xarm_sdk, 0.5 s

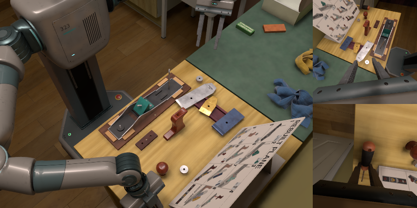R 757 -228 18, 41 1 -91, -2 100 0, 28. L 469 325 194, 25 -43 -87, -87 -50 0, 56. Base. Camera 906 -346 959, -41 37 -83, 70 71 -3
right.set_servo_cartesian([757.1, -228.2, 18.1, -180.0, 23.9, -178.7])
right.set_gripper_position(189)
left.set_servo_cartesian([469.3, 324.5, 194.4, -179.8, -29.9, -60.1])
left.set_gripper_position(373)
base.move(0.0, 0.0, 0.0)

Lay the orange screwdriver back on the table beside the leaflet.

right.set_servo_cartesian([757.0, -228.3, 18.3, -180.0, 23.9, -178.7])
right.set_gripper_position(308)
left.set_servo_cartesian([468.9, 324.7, 194.8, -179.8, -29.9, -60.1])
